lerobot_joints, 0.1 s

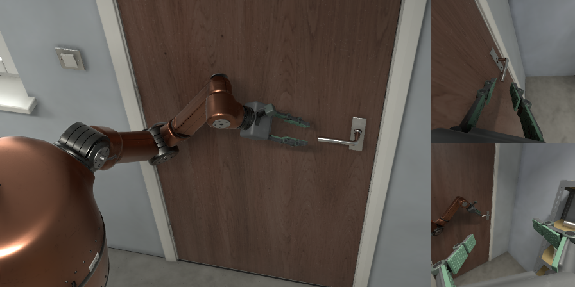R joints 29 43 7 125 -77 59 -46, 467 -91 1187, 32 94 -7, 89 -28 36, 138. L joints -1 41 55 126 -153 94 -21, 432 685 999, 57 59 -57, 29 -80 -53, 40. Torso joints 339. Camera 967 -372 2301, -41 52 -75, 83 55 -8
{"right_j1.pos": 28.8, "right_j2.pos": 43.3, "right_j3.pos": 6.8, "right_j4.pos": 124.9, "right_j5.pos": -76.9, "right_j6.pos": 59.4, "right_j7.pos": -45.6, "right_grip.pos": 100, "left_j1.pos": -1.4, "left_j2.pos": 41.3, "left_j3.pos": 54.6, "left_j4.pos": 126.2, "left_j5.pos": -152.5, "left_j6.pos": 94.4, "left_j7.pos": -20.8, "left_grip.pos": 29, "t1.pos": 338.8}

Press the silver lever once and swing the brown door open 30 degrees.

{"right_j1.pos": 28.8, "right_j2.pos": 43.3, "right_j3.pos": 6.7, "right_j4.pos": 124.9, "right_j5.pos": -76.9, "right_j6.pos": 59.4, "right_j7.pos": -45.6, "right_grip.pos": 100, "left_j1.pos": -1.4, "left_j2.pos": 41.3, "left_j3.pos": 54.5, "left_j4.pos": 125.8, "left_j5.pos": -152.6, "left_j6.pos": 94.0, "left_j7.pos": -20.9, "left_grip.pos": 29, "t1.pos": 338.8}
